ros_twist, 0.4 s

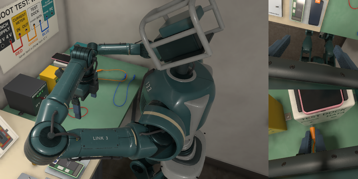R 647 -338 56, 52 -2 -86, -1 -100 1, 11. L 327 131 322, 0 0 -100, 0 -100 0, 110. Base. Camera -5 700 970, 20 -73 -65, -94 -33 8

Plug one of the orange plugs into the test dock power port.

right_twist: {linear: {x: 0.016, y: 0.001, z: -0.008}, angular: {x: 0.00, y: 0.00, z: 0.00}}
right_gripper: {position: 0.000}
left_twist: {linear: {x: 0.000, y: 0.000, z: 0.000}, angular: {x: 0.00, y: 0.00, z: 0.00}}
left_gripper: {position: 0.110}
cmd_vel: {linear: {x: 0.000, y: 0.000}, angular: {z: 0.000}}
